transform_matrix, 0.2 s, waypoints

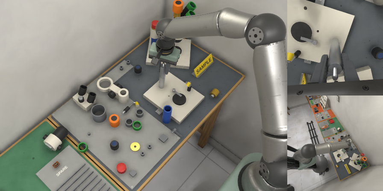R 585 -135 132, 0 0 -100, 93 36 0, 24. Base. Camera 113 512 1118, 37 -42 -83, -74 -67 1
matrix: -0.364 0.931 0.002 0.585 0.931 0.364 -0.004 -0.135 -0.005 0.000 -1.000 0.132; gripper: 0.024
base: 0.000 0.000 0.000

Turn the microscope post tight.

matrix: 0.002 1.000 0.000 0.585 1.000 -0.002 -0.005 -0.135 -0.005 0.000 -1.000 0.132; gripper: 0.018
